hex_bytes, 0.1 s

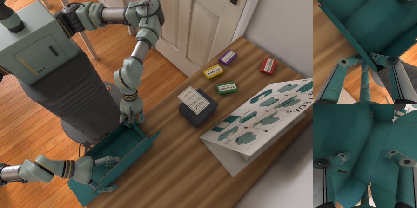R -213 759 85, 81 59 3, 51 -67 -54, 87, tips 0 -45 145, 47 27 146, -47 27 146. L -151 774 280, -5 93 -35, -81 -24 -53, 6, tips 0 19 146, 5 -5 144, -6 -4 145. Base. Camera 804, -7 90 43, 100 7 0

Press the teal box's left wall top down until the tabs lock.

8008008008008008004958007E2800800800800800800800800800800800800800FFF800800800800800800800800800800800800
